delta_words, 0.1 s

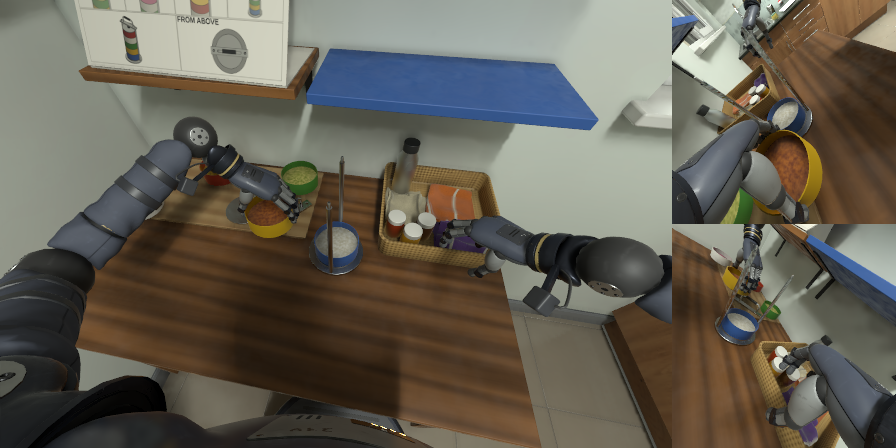R 247 449 270, -14 97 20, -54 -24 80, 59, tips 15 10 125, 24 84 126, 7 84 126, -10 40 66, -21 39 60. L -158 481 400, 0 100 0, -99 0 11, 96, tips 15 14 121, 21 -106 122, 4 -106 126, -12 -103 122, -28 -102 104. Base. Head 8 52. Camera 596, 0 79 62, 100 0 0

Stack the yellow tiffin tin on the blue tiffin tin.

R right 0t500500500i500500500m500500500r500500500l500500499 L right 23 up 1 near 6 cw 2 close 8t497484502i500510503m500517501r501504501l500500500 B500500500 E501500
